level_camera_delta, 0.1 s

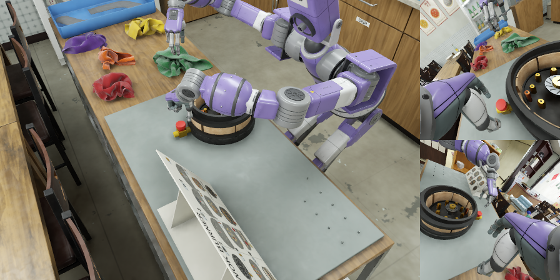R -153 735 1209, 1 100 -1, -24 0 -97, 70, tips 15 5 125, 23 89 126, 6 89 126, -10 40 66. L -132 822 908, 3 100 0, 67 -2 -74, 34, tips 15 -13 125, 15 -81 126, 7 -44 74, -10 -41 66. Base. Camera 967, -3 73 69, 100 4 0

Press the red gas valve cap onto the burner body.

R494507506501504500501t500500500i500500500m500500500r500500500 L513487475500481501512t500508500i500492500m500500500r500500500 B500500500
